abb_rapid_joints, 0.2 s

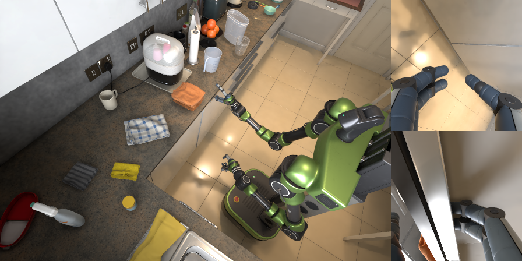R joints -2 13 90 154 -34 35, 748 -126 862, 93 36 5, 5 1 -100, 66, tips 0 -93 135, 12 -8 133, -12 -11 129. L joints -2 -41 134 67 -29 105, 389 130 651, 62 -25 -74, 61 -44 66, 25, tips 0 22 146, 12 -21 147, -12 -21 146. Torso joints 355. Base. Camera 234 749 1903, 31 -44 -84, -73 -68 9
T_ROB_R: MoveAbsJ [-2.0,12.9,90.2,154.4,-34.2,34.7], vmax, fine, tool0;
T_ROB_R: g_MoveTo 66.4;
T_ROB_R: Set_thumb [0.0,-93.3,135.2];
T_ROB_R: Set_index [11.5,-8.0,132.8];
T_ROB_R: Set_middle [-11.5,-11.4,129.3];
T_ROB_L: MoveAbsJ [-1.7,-41.0,134.1,66.7,-29.0,105.1], vmax, fine, tool0;
T_ROB_L: g_MoveTo 25.4;
T_ROB_L: Set_thumb [0.0,21.6,145.6];
T_ROB_L: Set_index [11.5,-20.8,146.9];
T_ROB_L: Set_middle [-11.5,-21.0,146.5];
Set_torso [355.4];
Set_base [0.0,0.0,0.0];

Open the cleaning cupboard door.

T_ROB_R: MoveAbsJ [-2.2,13.4,89.6,155.2,-33.8,33.6], vmax, fine, tool0;
T_ROB_R: g_MoveTo 65.8;
T_ROB_R: Set_thumb [0.0,-93.3,135.1];
T_ROB_R: Set_index [11.5,-8.3,133.6];
T_ROB_R: Set_middle [-11.5,-11.8,131.5];
T_ROB_L: MoveAbsJ [-1.7,-41.0,134.1,66.8,-29.1,105.1], vmax, fine, tool0;
T_ROB_L: Set_thumb [0.0,21.0,145.4];
T_ROB_L: Set_index [11.5,-21.5,146.9];
T_ROB_L: Set_middle [-11.5,-21.5,146.6];
Set_base [0.1,0.0,0.0];
